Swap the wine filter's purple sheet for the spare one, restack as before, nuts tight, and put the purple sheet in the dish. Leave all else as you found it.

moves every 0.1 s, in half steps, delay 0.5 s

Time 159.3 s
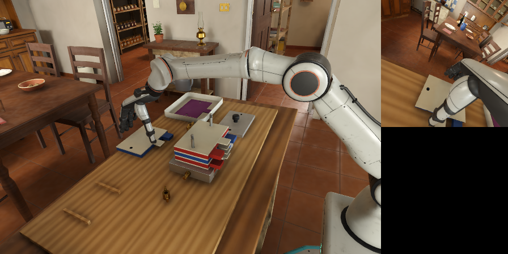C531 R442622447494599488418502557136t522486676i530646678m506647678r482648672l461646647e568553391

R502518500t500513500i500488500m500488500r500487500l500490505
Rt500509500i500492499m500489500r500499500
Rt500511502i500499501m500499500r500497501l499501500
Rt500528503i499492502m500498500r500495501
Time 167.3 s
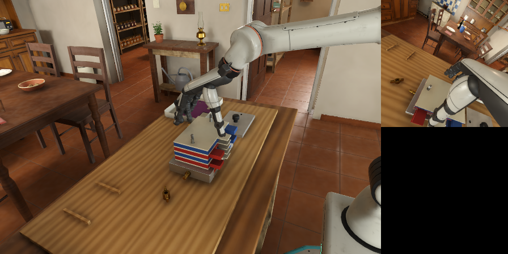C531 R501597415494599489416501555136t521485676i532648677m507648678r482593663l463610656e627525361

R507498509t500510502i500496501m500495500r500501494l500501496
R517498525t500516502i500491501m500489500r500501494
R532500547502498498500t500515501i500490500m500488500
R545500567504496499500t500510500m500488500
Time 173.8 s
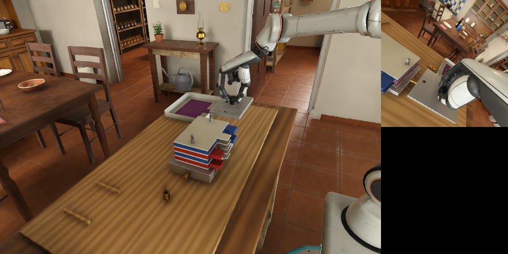C531 R534595466500600501411500546018t522548676i534585677m509589678r485561579l469560572e621526368

R447480416
R445484416
R447486418
R447484418498498502500
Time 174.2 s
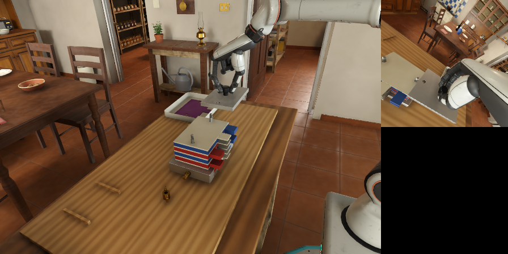C531 R525582452500600500411500546018t522548676i534585677m509589678r485561579l469560572e624525363

R455490429
R469506447
R482520467
R492528485
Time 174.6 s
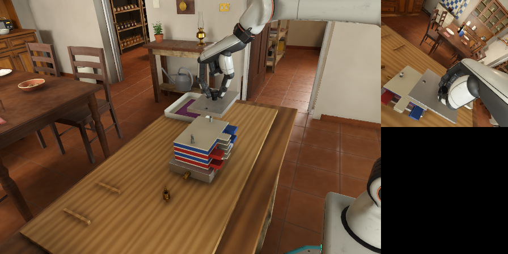C531 R515579436500600501411500546018t522548676i534585677m509589678r485561579l469560572e626525361

R499522496
R502508498
hold
hold
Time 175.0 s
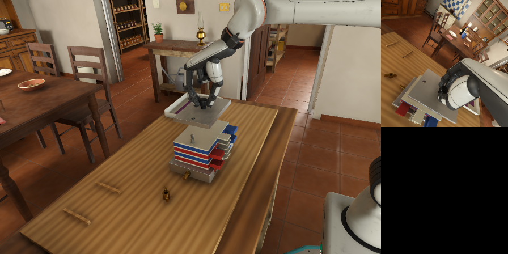C531 R505580422500600500411500546018t522548676i534585677m509589678r485561579l469560572e626525361

hold
hold
hold
R504494501
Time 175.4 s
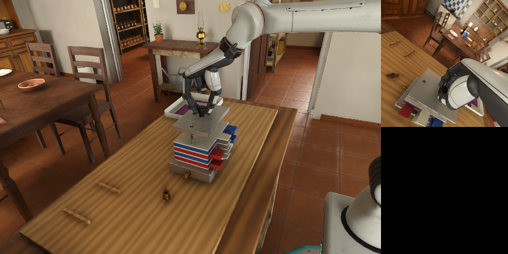C531 R504585421500600500411500546018t522548676i534585677m509589678r485561579l469560572e627525361

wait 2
R502494500
hold
R502496500
R502504498502498500500
R501512496504498503500m499479490
R501514496
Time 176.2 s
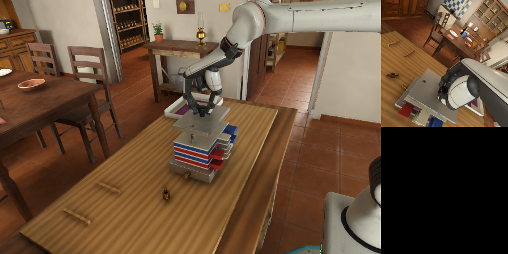C531 R505585421500600500411500546018t522548676i534585677m509589678r485561579l469560572e627525361

R502512498
R502512500
R502512500
R504514501
R502514500
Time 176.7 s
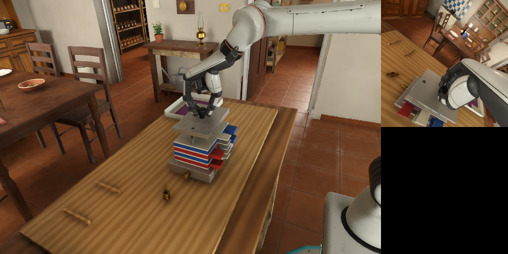C531 R504588421499600501411498545018t522548676i534585677m508589678r485561579l469560572e628525360

R502512500
R502514498t503528490i497486496m500484493
R502506500t501510498i499495499m500494498
R502498500t500499500i500501500m500501500
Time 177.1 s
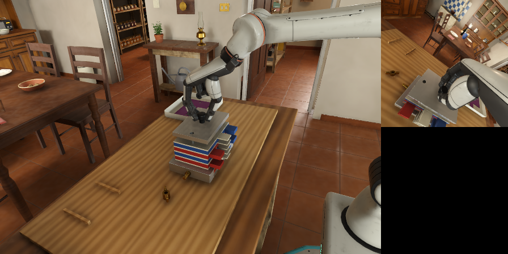C531 R504592421499600501411499545018t522548676i534585677m508589678r485561579l469560572e628525360

Rt500499500i500502500m500501500
Rt500499499i500502499m500502499
Rt500499500i500502500m500502500
Rt500494500i500506500m500505500r500499502l500499502
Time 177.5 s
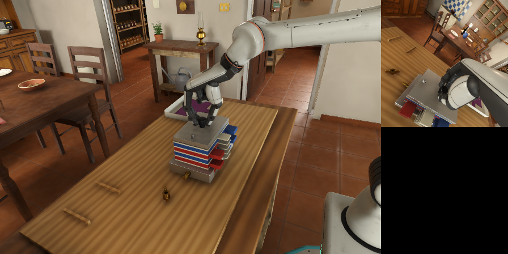C531 R504596421499600501411498545018t522547676i534585677m508589678r485561579l469560572e627525360

Rt500488500i499511500m500510500l500500504
Rt500490500i499509500m501507500r500497508l500498505
Rm501503500r500498505l502497508
Ri500502501r501496506l501498505
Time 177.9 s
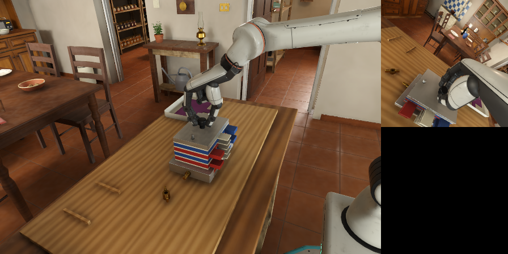C531 R504596421499600501411498545023t522545676i534588677m508591678r485561579l469560572e627525360

R502490500r501497505l500500504
R502472500r500498504l500500502
R501454496r500500503l501500502
R497446492r500501502
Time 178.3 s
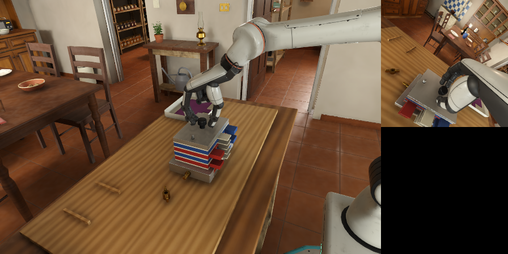C531 R504596421499600501411498545043t521534676i534598677m509600678r486558585l468558577e627525360

R492454487500498500500t500504501i500497500m500497500r500502503l501499502
R487474480500492500500t501508499i499495499m500496499r500502501l501499501
R478498467500482498500t500501500i500497500m500498500r500501501l500499501
R465516447500474498500t500505499i500497499m500497499
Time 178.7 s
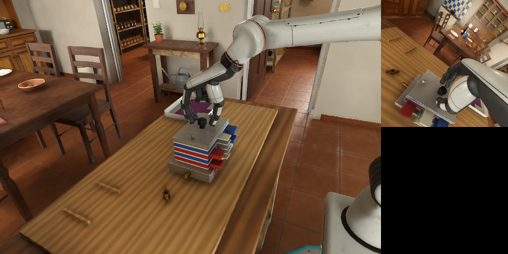C531 R504592421499600501411498545045t521533676i534599678m509599678r486555591l469557582e628525360

R457530433498470500500t499498501i501501501m500500501
R452536425498468502500i500501500
R452544427500468502500
R455556431498468500500
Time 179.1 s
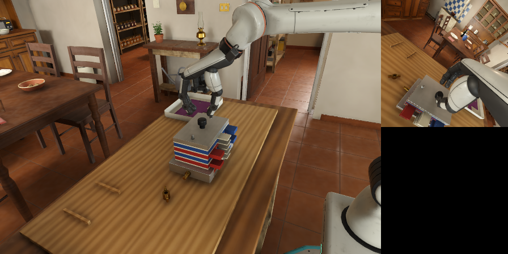C531 R502584417499600502409498541036t522538676i533596678m509596677r486557593l470556584e627525361

R457566433498470500500
R458566438498472502500
R460564438498472502500
R464564440498472502500
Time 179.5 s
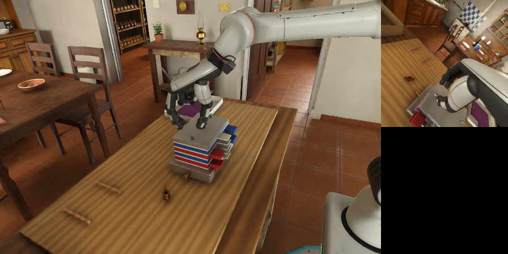C531 R492591402500600502402499519037t521537677i534596678m509596678r486557593l469556584e621525363

R468562451498476502500
R480554467497486504500
R489546480497494504500
R497540492
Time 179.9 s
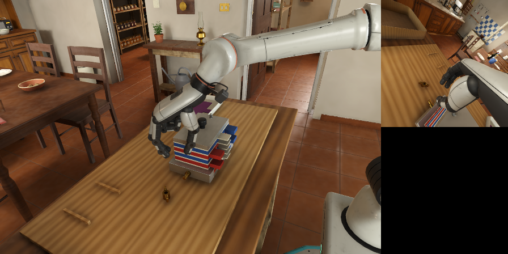C531 R482605387501600502400501496038t521537677i534596678m509596678r486557593l469556584e611526365

R500528498
R502512500
hold
hold
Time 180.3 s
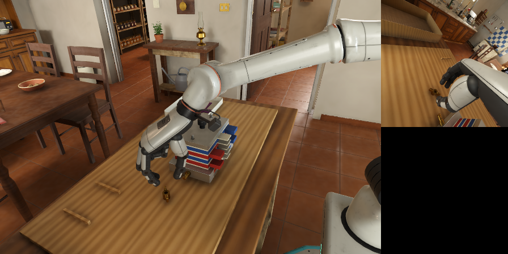C531 R476618377500600501402501480038t521537677i534596678m509596678r486557593l469556584e604528366

R502512502
R504526503498498500500t500504500i500498500m500496500
R504530501t500509500i500492500m500491500
R502522500t500513500i500489500m500487500
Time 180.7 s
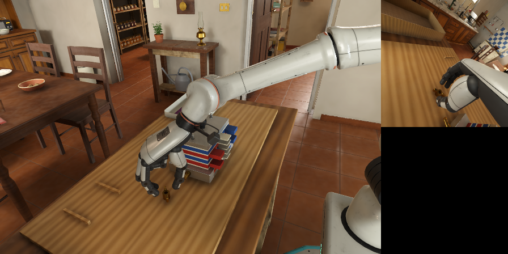C531 R475624377500600501402500480038t521537677i534596678m509596678r486557593l469556584e603528367

R502514500t500511500i500488500m500493500
Rt500505500i500495500m500494500
Rt500501499m500498499
Rt501508497i499498499m500494498r499500499l501500499
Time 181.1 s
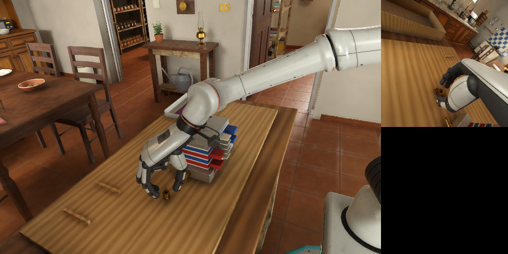C531 R475627377500600500402500480034t521539677i534595678m509594678r486557593l469556584e601529367

Rt501515495i499494498m499492496r500500496l501501496
Rt502521493i499492497m499490495
Rt501519494i499492497r500500496l501501496
Ri498492497m500490496r500500496l501501497
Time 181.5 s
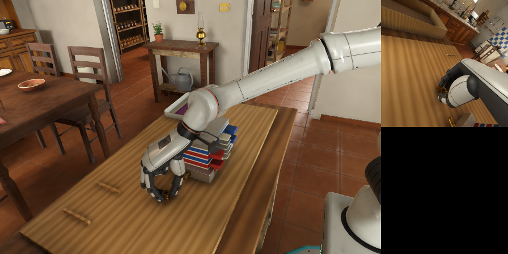C531 R475630377500600500402500479015t521548677i534584678m509585679r486557593l469556584e600529367

R502494500r500500496l501501497
R504476503r500501496l500501497
R505456505r499501496l500500497
R509444509500496500500t500516495i499493498m499491496r499501496l500501497
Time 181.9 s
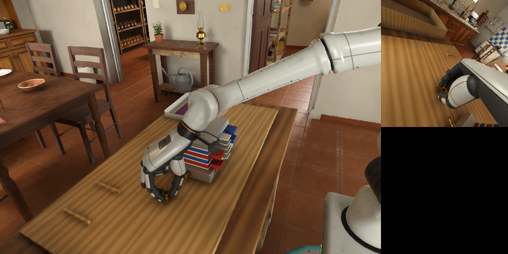C531 R475630377500600500402500480012t522550676i534583678m508583678r486557590l470556581e600529367

R514436518500490500500t500514496i499494498m500492496r499501496l500501497
R524428534500480500500t500516495i499493498m500491496l500501497
R534422545500472500500t500518494i499492497m500490495r500502498l500501498
R539414552500468500500
